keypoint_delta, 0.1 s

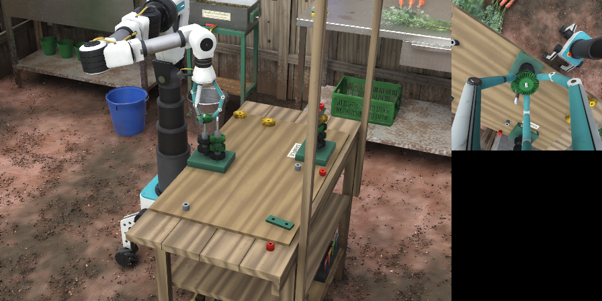R -80 1088 2096, 0 100 0, 36 0 93, 51, tips 0 -33 198, 27 16 199, -27 16 199. Base. Camera 1290, 0 51 86, 100 0 0

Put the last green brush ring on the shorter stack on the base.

R500513500506501515495501487t500518497i475486492m525486492 B500500500
